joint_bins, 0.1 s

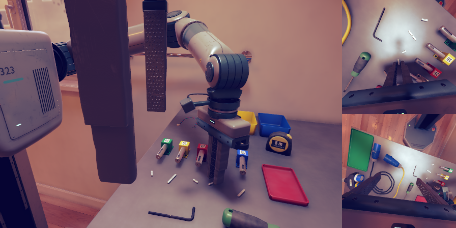R joints 133 50 -107 108 -60 98 -124, 511 -293 266, 0 0 -100, 0 100 0, 128. L joints 106 6 -112 83 -71 73 -76, 623 -49 24, 0 0 -100, -53 85 0, 16. Torso joints 653. Camera 560 -470 345, -11 93 -36, 99 12 1

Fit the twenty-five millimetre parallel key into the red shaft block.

128 128 128 128 128 128 128 255 128 128 128 128 128 128 128 31 128
